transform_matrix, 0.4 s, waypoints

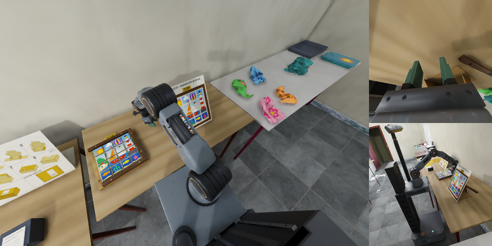R 564 67 70, -12 -20 -97, 85 -53 0, 39. Base. Camera 5 131 753, 53 -29 -80, -48 -88 0
matrix: 0.515 0.849 -0.120 0.564 0.824 -0.529 -0.202 0.067 -0.235 0.005 -0.972 0.070; gripper: 0.039
base: 0.000 0.000 0.000

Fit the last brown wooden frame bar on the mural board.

matrix: -0.070 0.997 0.040 0.608 0.914 0.080 -0.398 -0.042 -0.400 0.009 -0.916 0.069
